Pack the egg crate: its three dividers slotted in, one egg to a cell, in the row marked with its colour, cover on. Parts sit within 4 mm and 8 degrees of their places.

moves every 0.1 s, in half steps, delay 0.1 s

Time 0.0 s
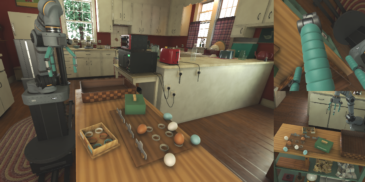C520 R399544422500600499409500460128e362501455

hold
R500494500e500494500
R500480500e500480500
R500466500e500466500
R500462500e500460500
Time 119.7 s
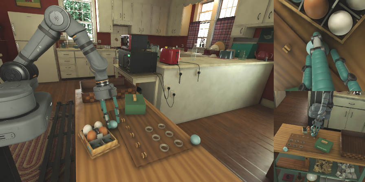C520 R471601398521597484410513459054e421483402

hold
hold
R500500500500500500491
hold
hold
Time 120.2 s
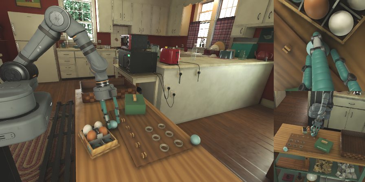C520 R471601398521596484410513459053e421483402

hold
hold
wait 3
R506484499504502503500
R517470498509506509500
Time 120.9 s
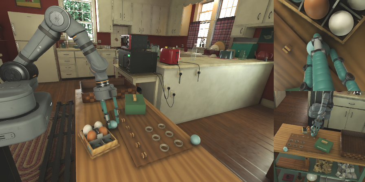C520 R471601398521596484410513459047e421483402

R538468495517508516500
R556474496525510524500e568500470
R566480495528512526500e586514466
R569484496530512526500
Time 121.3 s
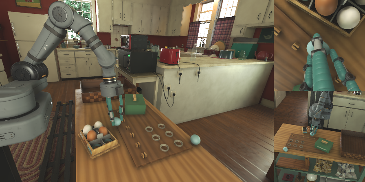C520 R478595397509599494406507465047e429480398

R571488495530512526500
R572488492530514526500
R570490493529514524500
R570492493531514523500
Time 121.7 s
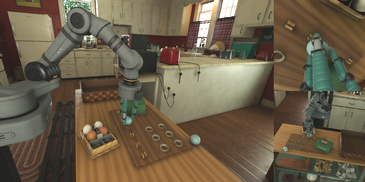C520 R493592395490598514403494475047e451486390

R570494493529514524500
R571496490529514524500
R572500492529514524500
R567502492529514524500
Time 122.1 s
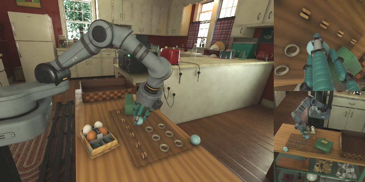C520 R507590394475590535404480482047e474497377

R553510495525512519500
R538514495518508514500
R520510499511506508500
R506504499505504502500
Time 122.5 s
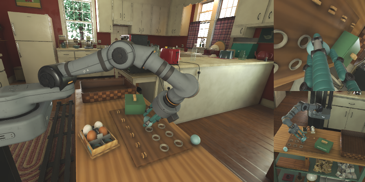C520 R519592392465578552406468485047e491512365

hold
hold
hold
hold
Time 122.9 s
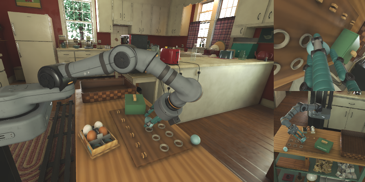C520 R520593392465576554406468485047e492514363

R500508500
R499516498
R501518497
R501514497
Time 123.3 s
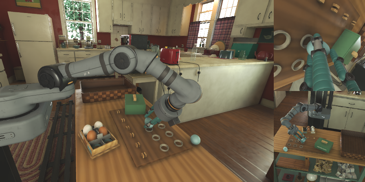C520 R520594392465576554406468485047e492515363

R499510498
R499506498
R500504500
R500502500500500500510
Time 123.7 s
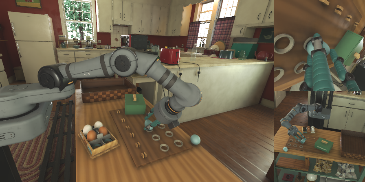C520 R520597392465576554406468485047e493516363

hold
hold
hold
hold
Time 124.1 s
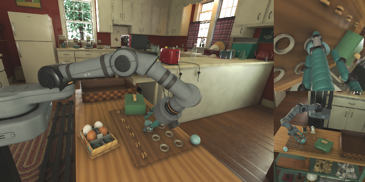C520 R520597392465576554406468485057e493517363

hold
R504490494497500499508
R507480488491498495506
R504482494481494489500
R496490506473490484500
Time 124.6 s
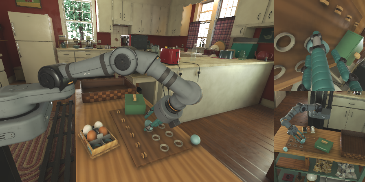C520 R520595390466578552406469486062e492515363

R493496512466490481500
R492496511466490481496
R493496508466490481500e453468569
R495496509467490482500e452476567
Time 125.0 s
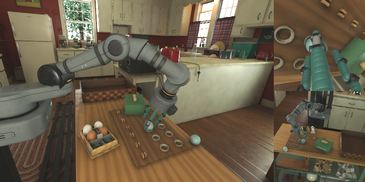C520 R519593392475592531404478485060e484505376

R493496512467490482500
R494496510466488481497
R493496508466488481500
R494496510466490481500
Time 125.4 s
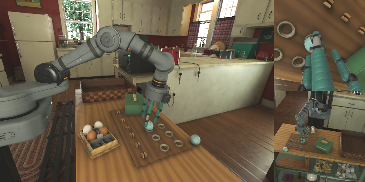C520 R518593394487599506402488482056e473499390

R494496510467490482500
R494496510467490482500
R494496510466490481500
R492496511466490481497
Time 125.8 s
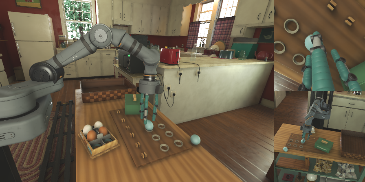C520 R517592396501598482403497476056e462496402

R492496511466490481500
R493496508467490482500
R494496510467490482500
R494496510466490481500
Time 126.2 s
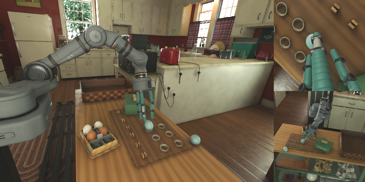C520 R516590398517590460405504469053e453497413

R494498510467492482500
R495498507473494484500
R499500503484496490500
R500500500494498496500
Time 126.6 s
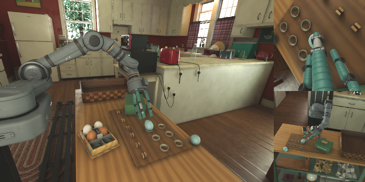C520 R515590401531576442408508461053e446502422

hold
hold
R506510490503498501493
R511520481504496500487
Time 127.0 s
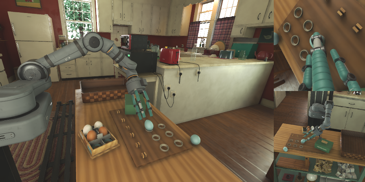C520 R515590401533574441409509460053e446503423

R513524476
R512520483502498499500
R508512489
R504506494
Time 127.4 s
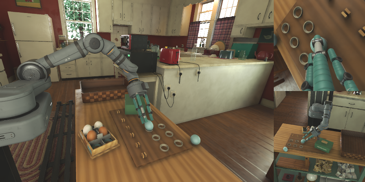C520 R517594397534575443409510459040e448505421

hold
hold
R500500500500500500492
hold
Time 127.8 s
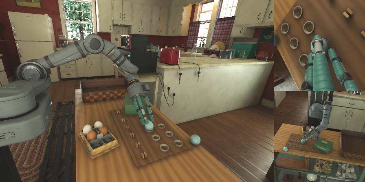C520 R518595396534575443410510459040e448505420

hold
R500500500500500500494
hold
hold
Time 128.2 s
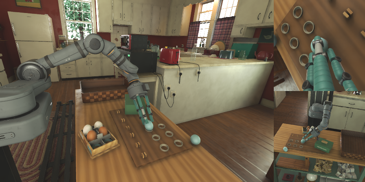C520 R518595396534575443410510459035e448505420

R494484496501500502500
R486470489505498506500
R463462473515494513500
R442464457523492520500
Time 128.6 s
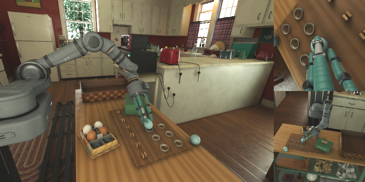C520 R516592395533576445410509458035e447501419

R428466446526492523500
R425470445526490525500
R422474444526490525500
R421478442526492527500
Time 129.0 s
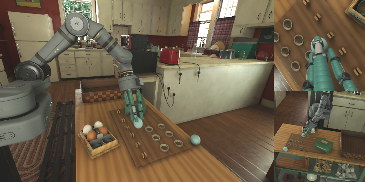C520 R502585385524589462412503452035e437484405

R420478441526492527500e471460436
R421480442526490527500e473470444
R419482443526490525500
R421486442526490525500
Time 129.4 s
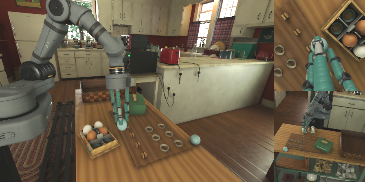C520 R485580372509598481416497446035e429475392

R425490445526490525500
R432494451525492524500
R447502463518494518500
R464508475511496513500
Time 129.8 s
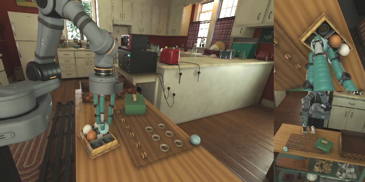C520 R468577361493600500421494439035e429471381

R481508489506498508500
hold
hold
R500500500
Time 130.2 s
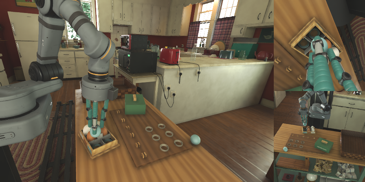C520 R464579358487599506422493438035e431472378

hold
hold
R500516500497500499500
R500532500496498497500
R500538500496498497500
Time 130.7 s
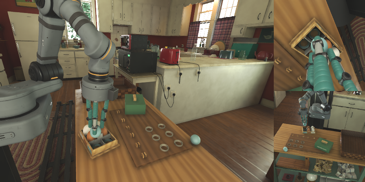C520 R464580357487599505422493438035e431472377

R500536500496500497500
R500532500
R498530501
R498528501
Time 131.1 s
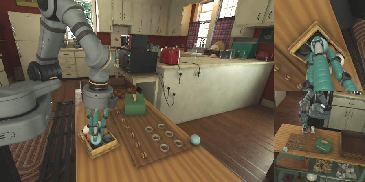C520 R464588358488599503422493437035e434475376

R500524500
R500516500
R500510500
hold
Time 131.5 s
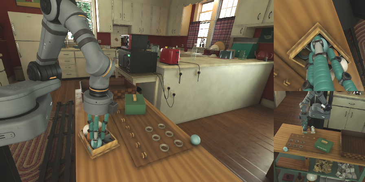C520 R464593358489599503422493437035e436477375

R500500500500500500510
R500500500500500500504
hold
hold
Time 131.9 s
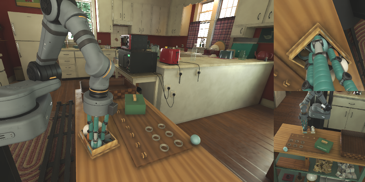C520 R463594358489599503422493437039e437477375

hold
hold
R503480501
R512464503499502498505
R542466509497512495500
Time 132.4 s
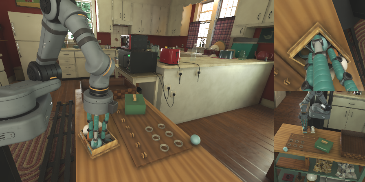C520 R464591358489599503422493438039e436476375

R574478515496520491509
R597488522495524489500
R604494523496526487506
R606496522495526485500
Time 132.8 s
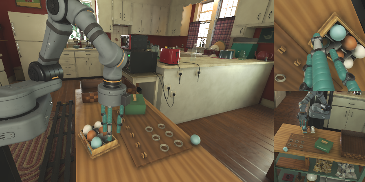C520 R481586361496600500413496450050e439476378

R605498520494526483506e538526515
R605500520494526483500e539532517
R606500522495524485506
R606500522495524485500
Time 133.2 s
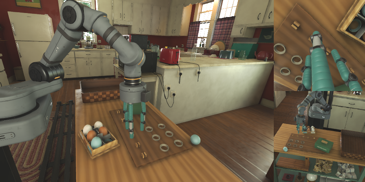C520 R503586366506600495405504468059e448482381

R607502520494526483505
R608502521494526483500
R605504520494526483500
R607506520494526483500
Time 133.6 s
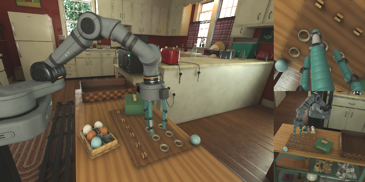C520 R526586370514598489402513486067e460489385

R606506518494524483500
R606508518494524483500
R606510518495526485500
R601512516495524485500
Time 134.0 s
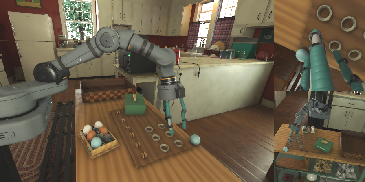C520 R549587374522596481403523504067e474500389

R593514513495522485500
R571516508496516487500
R548516503497512490500
R525510501
